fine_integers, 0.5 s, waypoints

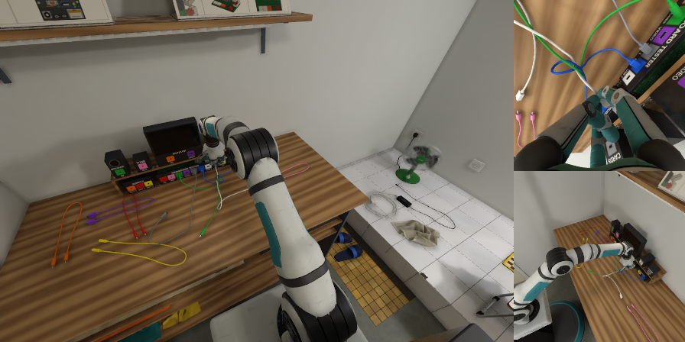R 797 32 132, 24 -2 -97, 89 -39 23, 27, tips 0 28 100, 9 -3 148, 15 12 151, -13 10 150, -7 -2 145. Base. Camera 20 153 783, 67 -30 -68, -41 -91 0
79681,3211,13172,24814,16386,2860,2664,0,2835,9975,884,-315,14780,1451,1181,15123,-1339,1032,14980,-707,-232,14546,0,0,0

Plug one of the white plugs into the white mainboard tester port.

83098,4430,12900,19968,20670,3698,1227,0,2828,9938,609,-247,14642,293,793,14729,-158,573,14505,-669,0,14498,-9,-3,0
